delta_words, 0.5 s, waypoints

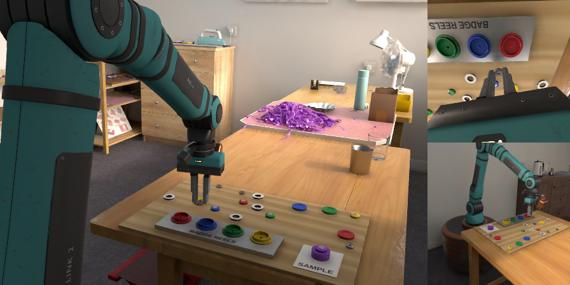R -22 441 983, 0 100 0, -97 0 22, 17. Camera 508, 1 29 96, 100 -3 0

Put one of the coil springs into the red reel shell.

R left 46 near 32 tipaway 0 close 6
